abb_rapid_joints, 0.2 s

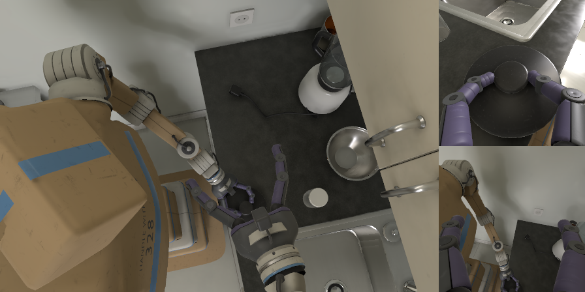R joints 116 38 -76 111 -31 37 -161, 288 11 702, -15 90 -40, 98 18 2, 126, tips 0 -74 146, 0 74 147. L joints 7 8 -53 64 -8 -3 97, 336 -28 42, 47 -69 -54, -83 -56 -1, 43, tips 0 29 145, 0 -31 146. Torso joints 737. Camera 248 -67 1252, 4 21 -98, 98 -20 -1
T_ROB_R: MoveAbsJ [116.5,38.3,-75.5,110.6,-31.3,37.3,-161.1], vmax, fine, tool0;
T_ROB_R: g_MoveTo 126.1;
T_ROB_R: Set_thumb [0.0,-74.4,146.1];
T_ROB_R: Set_index [0.0,73.6,146.7];
T_ROB_L: MoveAbsJ [6.9,8.3,-52.7,63.7,-8.3,-3.3,97.1], vmax, fine, tool0;
T_ROB_L: g_MoveTo 43.4;
T_ROB_L: Set_thumb [0.0,29.1,145.2];
T_ROB_L: Set_index [0.0,-30.9,146.3];
Set_torso [737.2];

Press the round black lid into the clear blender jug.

T_ROB_L: MoveAbsJ [5.5,11.1,-51.0,74.4,-9.2,-11.0,98.8], vmax, fine, tool0;
T_ROB_L: g_MoveTo 28.7;
T_ROB_L: Set_thumb [0.0,-9.7,126.0];
T_ROB_L: Set_index [0.0,25.4,111.4];
